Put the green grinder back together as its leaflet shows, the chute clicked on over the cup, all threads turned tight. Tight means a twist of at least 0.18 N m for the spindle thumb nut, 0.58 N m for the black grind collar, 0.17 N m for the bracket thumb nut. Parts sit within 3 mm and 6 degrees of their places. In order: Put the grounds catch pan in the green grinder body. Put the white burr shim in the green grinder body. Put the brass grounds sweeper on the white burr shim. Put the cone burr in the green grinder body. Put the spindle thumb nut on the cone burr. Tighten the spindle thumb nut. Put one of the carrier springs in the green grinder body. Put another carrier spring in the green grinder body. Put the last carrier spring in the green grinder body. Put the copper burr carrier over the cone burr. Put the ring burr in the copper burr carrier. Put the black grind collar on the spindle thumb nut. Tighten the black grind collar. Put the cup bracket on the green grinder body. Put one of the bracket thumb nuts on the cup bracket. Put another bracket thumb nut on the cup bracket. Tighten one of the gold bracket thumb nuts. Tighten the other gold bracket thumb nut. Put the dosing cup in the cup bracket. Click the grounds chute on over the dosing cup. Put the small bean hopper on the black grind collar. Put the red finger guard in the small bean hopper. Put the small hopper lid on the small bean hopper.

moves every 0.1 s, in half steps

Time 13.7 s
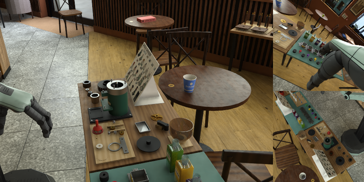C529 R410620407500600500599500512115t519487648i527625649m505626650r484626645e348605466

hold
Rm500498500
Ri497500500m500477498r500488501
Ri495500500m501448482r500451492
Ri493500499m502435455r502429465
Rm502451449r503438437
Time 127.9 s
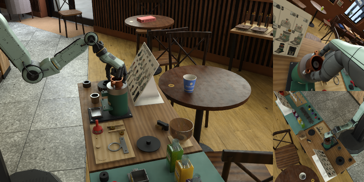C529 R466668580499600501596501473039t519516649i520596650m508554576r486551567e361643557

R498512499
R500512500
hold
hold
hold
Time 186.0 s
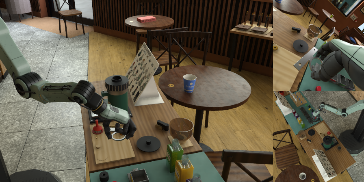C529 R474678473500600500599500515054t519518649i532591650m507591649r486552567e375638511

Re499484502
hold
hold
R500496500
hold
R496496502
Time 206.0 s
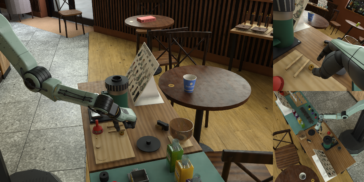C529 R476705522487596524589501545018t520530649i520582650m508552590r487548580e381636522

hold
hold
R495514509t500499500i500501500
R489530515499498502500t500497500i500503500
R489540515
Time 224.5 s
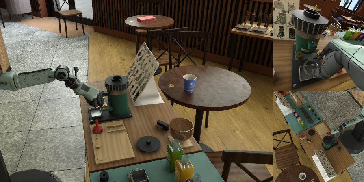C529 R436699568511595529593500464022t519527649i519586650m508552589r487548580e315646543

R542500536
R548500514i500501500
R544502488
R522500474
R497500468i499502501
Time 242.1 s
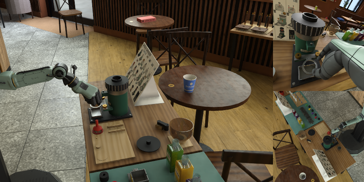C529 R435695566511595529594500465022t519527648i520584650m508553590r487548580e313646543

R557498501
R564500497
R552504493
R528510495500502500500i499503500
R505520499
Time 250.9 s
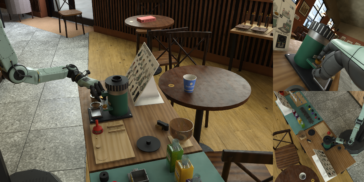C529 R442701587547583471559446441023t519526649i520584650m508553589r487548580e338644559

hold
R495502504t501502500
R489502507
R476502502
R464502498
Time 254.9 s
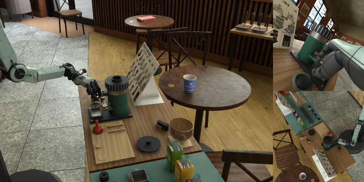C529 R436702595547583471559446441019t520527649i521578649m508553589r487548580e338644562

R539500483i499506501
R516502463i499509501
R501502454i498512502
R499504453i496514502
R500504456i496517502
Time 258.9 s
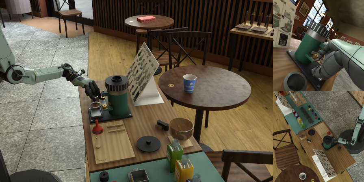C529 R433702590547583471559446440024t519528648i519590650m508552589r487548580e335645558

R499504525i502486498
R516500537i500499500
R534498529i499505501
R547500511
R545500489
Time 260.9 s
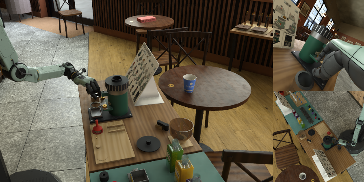C529 R434702596547583471560446441020t519528648i520582650m508553590r487548580e338644562

hold
hold
hold
hold
R525500505
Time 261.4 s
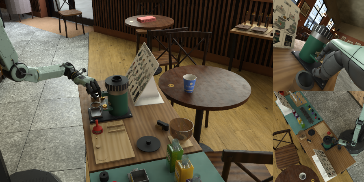C529 R434702596547584471560446441021t519528648i520584650m508553590r487548580e338644562

R546500504
R544500488
R529500473
R506500469
R485500473
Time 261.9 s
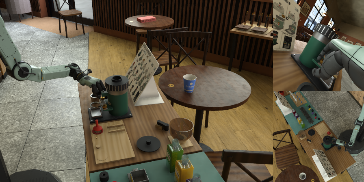C529 R443703592546584471560446441021t519528648i520584650m508553590r487548580e341643563

R478500478
R472500481
R467498493i498494499
R467498504i499490499
R471498514i500486498
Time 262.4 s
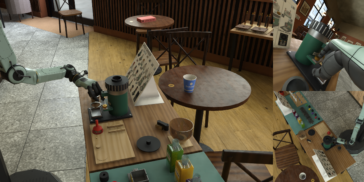C529 R437703588546584471560446440027t519528648i518595651m508553590r487548580e336645558

R479498520i501484498
R483498518i502483498
R485500514i501486498
R499502522i500496499
R518500533i499504501
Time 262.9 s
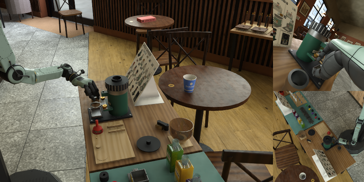C529 R433703593547583471560446441018t519528648i521577649m508552589r487548580e336645559

R536498530i499507501
R545500514i499506501
R543500490
R529500473
R506500466
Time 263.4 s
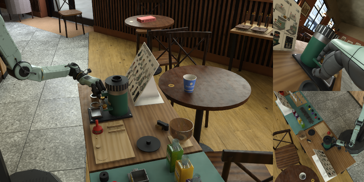C529 R443703594547584471560446441021t519528648i520584650m508553590r487548580e342643564

R486498471
R477500480
R471500483
R466498492
R467498502i499490499
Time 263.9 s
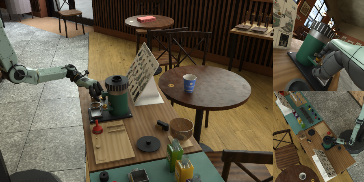C529 R439703589546584471560446441026t519528648i519595651m507553590r487548580e337645558

R473498515i500486498
R479498520i501484498
R483500518i501483498
R482500511i501486498
R487500502i500497500
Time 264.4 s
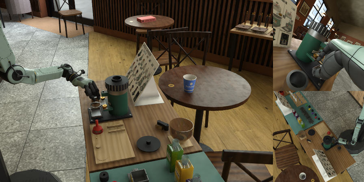C529 R432703591547583471560446441018t519528648i521578649m508552589r487548580e335645557

Ri499505501
Ri499507501
hold
R502500504
R510500519
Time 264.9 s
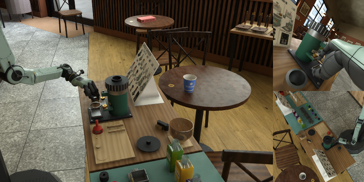C529 R432703591547584471560446441021t519528648i520584650m508553590r487548580e334645557

R521498535
R538498531
R547500515
R543500490
R530498471
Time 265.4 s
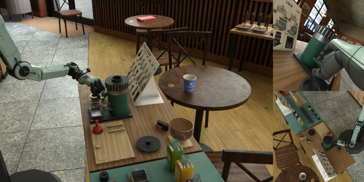C529 R442703596547584471560446441021t519528648i520584650m508553590r487548580e342643565

R517498466
R508500470
R496500470
R489500471
R490500481
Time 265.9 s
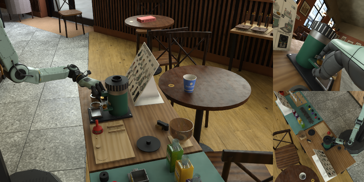C529 R443703587547584471560446441022t520527648i520584650m508553590r487548580e339644559

hold
R499500497
hold
Rt499502500
R505500507m501500501
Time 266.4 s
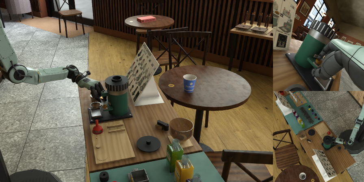C529 R442703587547583471560446441023t520526649i520584650m508552589r487548580e338644559

R508500518
R507498525t499503500
R500500523t500501500
R491500508t500499500m499500500
R482500492
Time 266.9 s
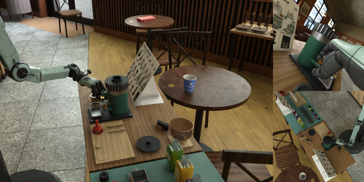C529 R443703591547583471560446441022t519528649i520587650m508552590r487548580e340644562

R474500485
R471500486
R469500494i499492499
R469500505i500489499
R476500514i501487499
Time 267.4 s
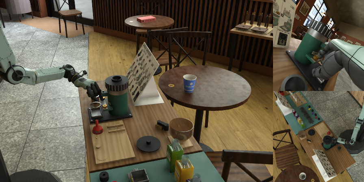C529 R436703588547584471560446440026t519527649i519592651m508552590r487548580e336645557

R482500520i501486498
R482500515i501486498
R485500510i501489498
R498500520i499500500
R517500535i499505501
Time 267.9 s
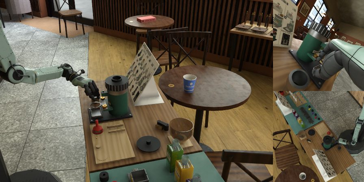C529 R433703593547583471560446441019t519527649i520579649m508552590r487548580e335645558

R536500530i499507501
R548500514
R543500490
R529498473
R506500466
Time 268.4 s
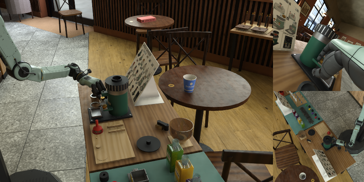C529 R443703593547584471560446441022t519527649i520584650m508552590r487548580e341643564

R486500471
R476500477
R471500483
R467498493i499493499
R467498504i499490499
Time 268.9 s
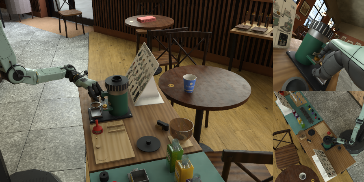C529 R437703588547584471560446441026t519527649i519593651m508552590r487548580e336645558

R475500516i500488499
R482500520i501487499
R482500515i501486498
R482498511i501488498
R497500521i500498499
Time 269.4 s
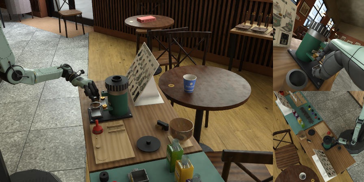C529 R432703591547583471560446441019t519527649i521578649m508552590r487548580e334645557

R517500535i499504501
R536500530i499506501
R548500514
R543500490
R529498473i500502500
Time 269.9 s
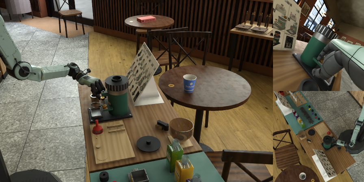C529 R442703594547584471560446441021t519527649i520584650m508552590r487548580e341643565

R506500466
R486500471
R477500480
R471500483i498498500
R467498493i498493499
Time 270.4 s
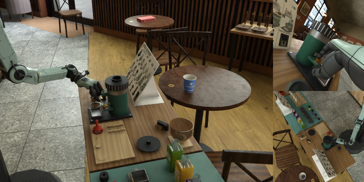C529 R439703588547584471560446441026t519527649i519593651m508552590r487548580e338645559

R467498504i499490499
R474500513i500487498
R480500519i501485498
R479500516i501485498
R480498511i501485498
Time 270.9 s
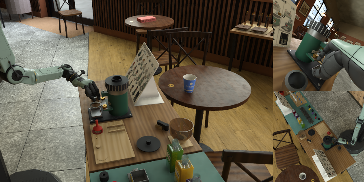C529 R433703590547583471560446441020t519527649i520580649m508552590r487548580e335645557

R486500501i500496499
R495500497i499504501
Ri499506501
Ri499506501
R500498500t500502500i500501500
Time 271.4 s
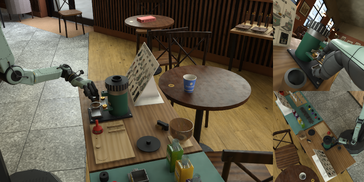C529 R431703590547584471560446441021t519527649i520584650m508552590r487548580e334645557

R492486498t500504500i500497500m500500499
R487474495505504499500t501508499i501492499m500500497r500500498
R497474489525514493500t500502500i500499500m500500499r500501500
R512484484541522489500t500499500i500502500m500500501r500500501
R522490482546528487500r500500501
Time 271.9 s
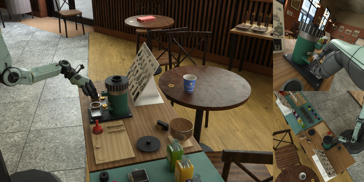C529 R432698588549586484549458424016t519531648i520581650m508552589r487549580e332646553

R525492484548528488500
R525492484549528491500
R525492484547528495500
R530498487541524496500
R533506491536520498500
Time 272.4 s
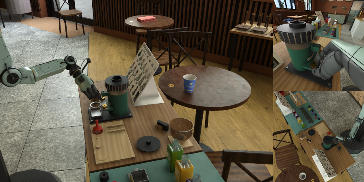C529 R440697585554584509525494403018t519530649i520582650m508552590r487548580e333646552

R524512498522512499500
R512516503
R503512502
hold
R498504499i499501500
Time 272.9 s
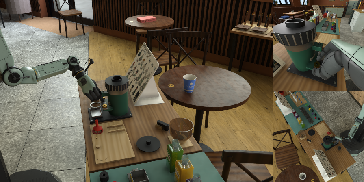C529 R442699586555583512521500402018t519530649i521582650m508552590r487548580e335645553

hold
Rt500502500i499500500
Rt500505500i499497500
hold
Rt500504500i500497500
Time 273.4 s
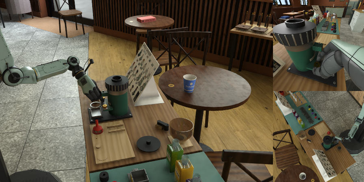C529 R442699585555583512521500402014t519533649i521580650m508552590r487548580e335645553

Rt500499500i500496500
hold
Ri500496500
Ri500495500
Ri500495500
Ri500495500
Ri500494500
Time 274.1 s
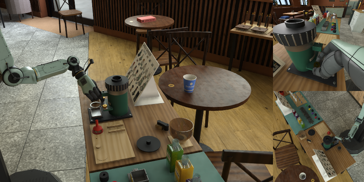C529 R442699585555583512521500402012t519532649i521575651m508552590r487548580e335645553

Ri500494500
Ri501493500
Rt501506499i501493498
Rt502519495i503481493m500500497r500500497
Rt503530490i505470486m500499496r500500496
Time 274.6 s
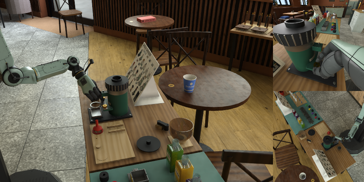C529 R442699585555583512521500402008t519534648i521571650m508552588r487549578e335645553

R498506503501502503500t503533488i506467484
R497506512501514503500t504533488i506466484m500500496r500500497
R495506520502526501500m500500496r500500497
R495506520499532502500t505530489i505466484r500500497
R495508518499532502500m500500496r500501497
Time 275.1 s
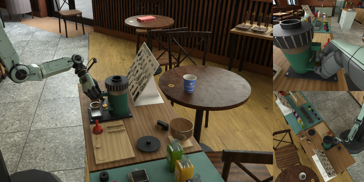C529 R443699586556583501501500400004t516539647i522574651m508552583r487549573e342644559

R494508515501532503500t508527490m500500496r500501497
R494508515501534503500
R494508515500534504500t507528490i505462483m500500497r500501497
R495508518500532504500
R495508518502532504500m500501498r500501498
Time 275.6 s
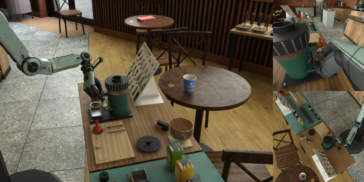C529 R443699587554582484471500404003t514542646i524576652m508552578r487550569e353639570

R495508513502532504500
R493508512501522503500m500502498r500501499
hold
hold
Rt508520492
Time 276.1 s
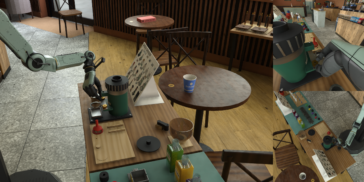C529 R440699588551583477459500409000t515547645i523574652m508554576r486551568e359636575

Rt505515494i503471488
R510504503t502505498i501490497
R509504501t501500500i501500500
R509504496t501500500i501501500
R508504493t501499500i501500500
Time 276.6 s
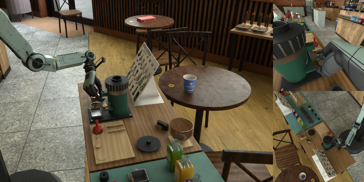C529 R441699588551583477459500409001t513545645i522577652m508554575r487551568e359636575

R507504492i501500500
R507504492500494500500t502497501i501502500
R506506490500472500500t505491502i500507499m500499504r500499503
R504506489500448500500t508485503i498509498m500498508r500498507
R503506488502434501500t509483503i498507498m500499510r500497508
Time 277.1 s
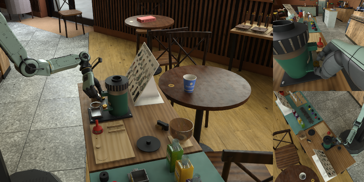C529 R441699587554584491484500401016t518533648i521583650m508552581r487550572e351640568

R504506489503428499500t505489502i497505499m500499508r500498508
R505508491501434498500t500498501m500500506
R503508495499460497500t499504500m500500503r500500503
Ri499502501m500501502r500500502
Ri499501501m500501502
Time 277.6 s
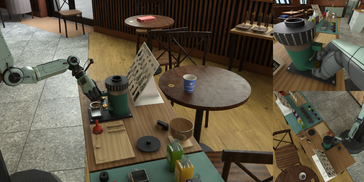C529 R442699586554583511520500402020t520529649i520585649m508552588r487548579e336645554

hold
Rt499502500i499502501
Rt499505500i500498501
Ri500497501
R502508501t500505500i500497501
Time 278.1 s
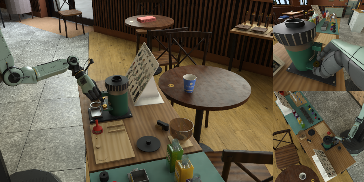C529 R442699586555583511520500402015t519534649i520583650m508553590r487548580e335645554

Rt500505500i500495500
Ri500493500
Rt500499500i501493500
Ri501493500
Ri501492499
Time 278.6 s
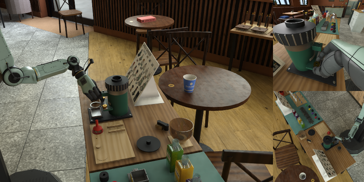C529 R442699586555583511521500402012t519534649i521578651m508553590r487548580e336645554

Ri500492499
Ri500492499
Rt501503499i500496499
Rt501516496i502484495m500500498r500501498
Rt503528491i505473489m500499496r500500496
R500508504502504501500t504534487i506467485
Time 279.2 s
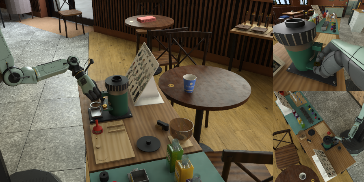C529 R442699586555583511520500402006t520537648i524573650m508552587r487549577e335645554

R499510513502516501500m500500496r500500496
R501508519500526500500i503466484m500500496r500500497
R499510518499530502500i505466485m500500496r500500497
R497510517501532503500t507529489m500500496r500501497
R498510515501532503500
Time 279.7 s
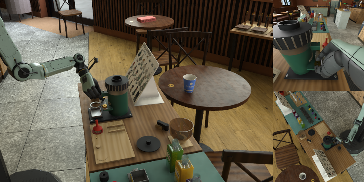C529 R443699587557582496494500400003t515542647i522576651m508552581r487549572e344643562

R497512514501532503500t509526490i505464484m500500496r500501497
R497512514502532504500t508528489r500501497
R497512514501532505500m500500497r500501497
R497510514501534505500
R495510513501530503500m500501498r500501498
